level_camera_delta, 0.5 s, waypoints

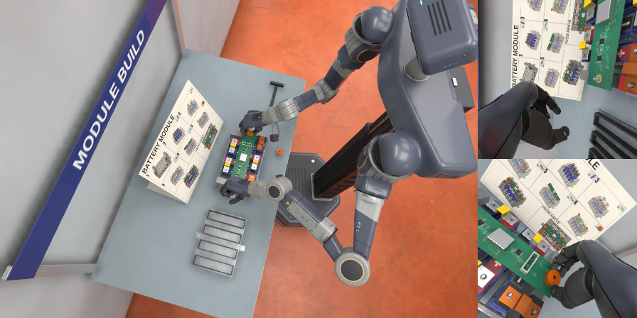R 107 1112 513, 0 100 0, -98 0 17, 17, tips 9 32 123, 25 65 125, 5 63 123, -10 43 56, -22 42 51. L 15 1062 223, -44 80 -41, 68 0 -73, 13, tips 16 -27 125, 15 -66 125, 6 -43 74, -10 -40 66, -21 -39 60. Base. Camera 1244, 5 94 33, 100 -5 0

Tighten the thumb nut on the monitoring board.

R499500501500501500524t505485501i500508500m501511501r500497505l500498503 L500500500500500500501t500500500i500500500m500500500r500500500l500500500 B500500500
